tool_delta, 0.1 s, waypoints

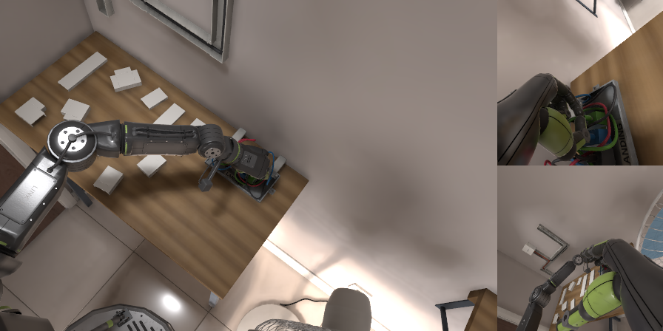R 34 659 -77, -68 1 73, 73 1 68, 96, tips 15 -12 123, 21 106 124, 4 106 125, -13 107 122, -28 104 102. L 128 994 434, 18 95 26, -94 8 33, 0, tips 18 -37 105, 20 -49 106, 6 -44 71, -10 -40 63, -21 -39 57. Base. Camera 1043, 10 90 41, 99 -11 0

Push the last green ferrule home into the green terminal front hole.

R500501500500500500500 L509507525498501501500t504473480i506524479m500500496r500500496l500499497 B500500500
